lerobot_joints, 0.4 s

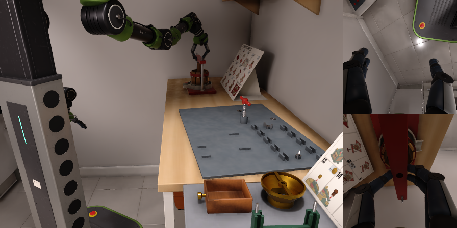R joints -1 68 41 -26 -78 -121, 857 -233 1089, 16 14 -98, -57 82 3, 25, tips 0 -22 144, 12 21 146, -12 20 146. L joints 0 -43 129 0 -108 0, 191 221 746, 30 0 -95, -95 0 -30, 126, tips 0 75 145, 12 -74 147, -12 -74 147. Torso joints 601. Base. Camera -629 -921 1339, 80 49 -36, 51 -86 -4
{"right_j1.pos": -1.2, "right_j2.pos": 67.7, "right_j3.pos": 41.2, "right_j4.pos": -26.0, "right_j5.pos": -77.8, "right_j6.pos": -120.6, "right_grip.pos": 20, "right_thumb_x.pos": 0.0, "right_thumb_y.pos": -22.2, "right_thumb_z.pos": 144.3, "right_index_x.pos": 11.5, "right_index_y.pos": 20.5, "right_index_z.pos": 146.1, "right_middle_x.pos": -11.5, "right_middle_y.pos": 20.3, "right_middle_z.pos": 146.4, "left_j1.pos": -0.3, "left_j2.pos": -43.1, "left_j3.pos": 128.9, "left_j4.pos": -0.1, "left_j5.pos": -108.3, "left_j6.pos": 0.2, "left_grip.pos": 100, "left_thumb_x.pos": 0.0, "left_thumb_y.pos": 75.1, "left_thumb_z.pos": 145.4, "left_index_x.pos": 11.5, "left_index_y.pos": -74.0, "left_index_z.pos": 146.6, "left_middle_x.pos": -11.5, "left_middle_y.pos": -74.0, "left_middle_z.pos": 146.6, "t1.pos": 601.2, "forward.pos": 0.0, "left.pos": 0.0, "turn_left.pos": 0.0}

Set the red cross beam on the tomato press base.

{"right_j1.pos": -1.1, "right_j2.pos": 67.6, "right_j3.pos": 40.9, "right_j4.pos": -26.0, "right_j5.pos": -77.5, "right_j6.pos": -120.5, "right_grip.pos": 26, "right_thumb_x.pos": 0.0, "right_thumb_y.pos": -26.2, "right_thumb_z.pos": 144.3, "right_index_x.pos": 11.5, "right_index_y.pos": 24.9, "right_index_z.pos": 146.3, "right_middle_x.pos": -11.5, "right_middle_y.pos": 24.8, "right_middle_z.pos": 146.9, "left_j1.pos": -0.3, "left_j2.pos": -43.0, "left_j3.pos": 128.8, "left_j4.pos": 0.0, "left_j5.pos": -108.4, "left_j6.pos": 0.2, "left_grip.pos": 100, "left_thumb_x.pos": 0.0, "left_thumb_y.pos": 75.2, "left_thumb_z.pos": 145.4, "left_index_x.pos": 11.5, "left_index_y.pos": -74.1, "left_index_z.pos": 146.5, "left_middle_x.pos": -11.5, "left_middle_y.pos": -74.1, "left_middle_z.pos": 146.5, "t1.pos": 601.2, "forward.pos": -0.3, "left.pos": 0.0, "turn_left.pos": 0.0}
